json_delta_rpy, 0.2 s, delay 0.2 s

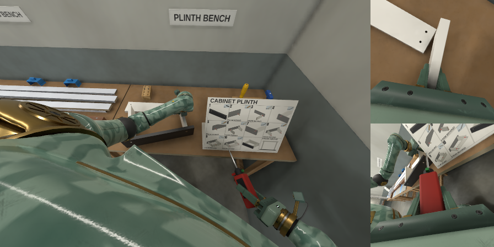R 276 -102 148, 31 85 -43, 55 -53 -65, 42. L 511 347 69, 31 34 -89, 72 -69 -1, 18. Base. Head 33 54. Camera 92 41 669, 49 32 -81, 55 -83 0

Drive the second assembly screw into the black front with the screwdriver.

{"right": {"grip": 0.29}, "left": {"position": {"x": -9.1, "y": -8.9, "z": 14.6}, "rotation": {"roll": 5.6, "pitch": -4.8, "yaw": -0.3}, "grip": 0.00}}
